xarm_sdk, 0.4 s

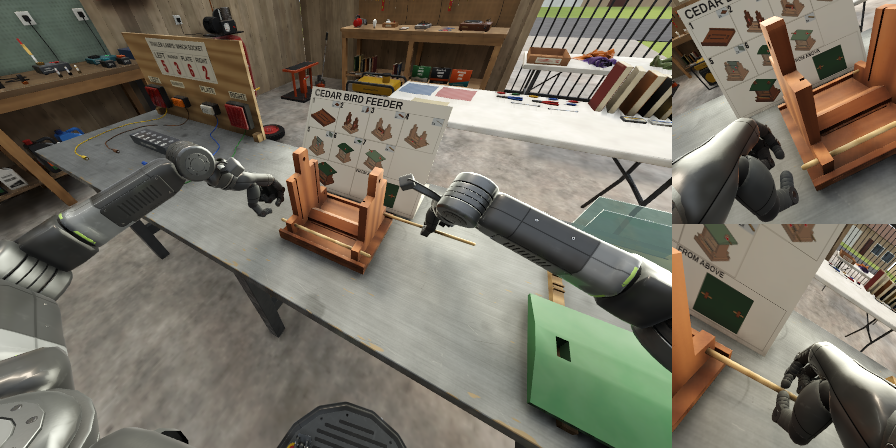R 577 -76 40, 4 16 -99, 97 -24 0, 0, tips 18 36 106, 19 54 107, 7 45 63, -10 43 56, -22 42 51. L 521 316 68, -8 -30 -95, -97 25 0, 8, tips 18 -30 106, 18 -63 108, 7 -43 74, -10 -40 66, -22 -39 59. Base. Head 16 40. Camera 125 25 479, 67 21 -71, 27 -96 -3
right.set_servo_cartesian([576.5, -75.6, 40.4, 180.0, -9.4, 76.0])
right.set_gripper_position(0)
right.move_thumb(17.6, 35.6, 106.0)
right.move_index(19.1, 54.3, 107.5)
right.move_middle(6.7, 44.8, 62.6)
right.move_ring(-9.9, 43.0, 55.7)
right.move_little(-21.8, 41.7, 50.9)
left.set_servo_cartesian([521.4, 315.8, 68.2, 179.9, -18.0, -104.7])
left.set_gripper_position(71)
left.move_thumb(17.6, -30.3, 106.5)
left.move_index(17.6, -63.4, 108.1)
left.move_middle(6.6, -43.4, 74.3)
left.move_ring(-9.8, -39.9, 65.9)
left.move_little(-21.8, -39.5, 59.1)
base.move(0.0, 0.0, 0.0)
head.move(15.6, 39.8)

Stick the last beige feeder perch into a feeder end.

right.set_servo_cartesian([576.1, -76.3, 40.4, 180.0, -9.4, 76.0])
right.set_gripper_position(70)
right.move_thumb(17.6, 29.6, 106.4)
right.move_index(18.1, 62.5, 107.4)
right.move_middle(6.7, 43.8, 67.1)
right.move_ring(-9.9, 41.5, 58.7)
right.move_little(-21.8, 40.7, 53.4)
left.set_servo_cartesian([521.3, 315.6, 68.3, 179.9, -17.9, -104.7])
left.set_gripper_position(73)
left.move_index(17.3, -63.3, 108.1)
left.move_middle(6.5, -43.5, 74.5)
left.move_ring(-9.8, -40.3, 66.0)
left.move_little(-21.6, -39.5, 59.2)
base.move(0.2, 0.2, 0.0)
